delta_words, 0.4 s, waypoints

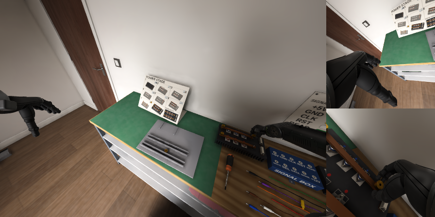R 577 583 412, -1 100 -1, 36 2 93, 25, tips 12 21 104, 20 58 105, 5 58 106, -8 34 52, -18 33 47. L -377 261 242, 0 100 0, 13 0 -99, 81, tips 13 10 103, 18 -89 104, 3 -90 105, -11 -90 102, -24 -88 86. Base. Camera 665, 0 65 76, 100 0 0

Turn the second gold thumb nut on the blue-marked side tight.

R right 3 up 1 away 1 tipaway 1 ccw 36 open 1t499500500i500500500m500500500r500500503l500500502 L right 0 tipaway 0 B500500500
